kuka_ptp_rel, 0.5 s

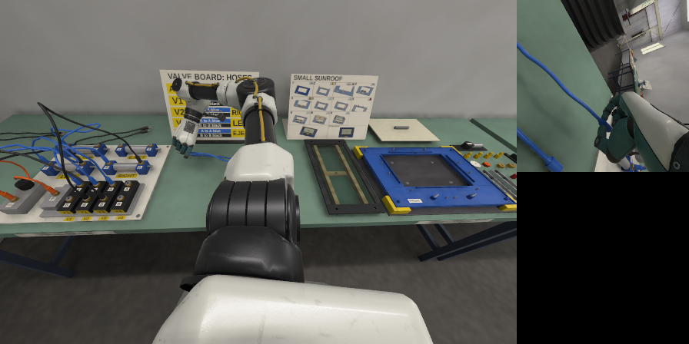R joints -9 88 66 141 -87 -137, 333 -570 77, 41 15 -90, -17 98 9, 1, tips 18 35 105, 20 58 107, 6 44 63, -10 41 57, -22 41 51. Torso joints 340. Base. Head -85 49. Camera 17 -85 577, 3 -65 -76, -100 -9 4

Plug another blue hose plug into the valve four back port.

PTP_REL {A1 1.61, A2 -0.35, A3 0.28, A4 -0.84, A5 -1.22, A6 1.34}
GRIP(0.5)
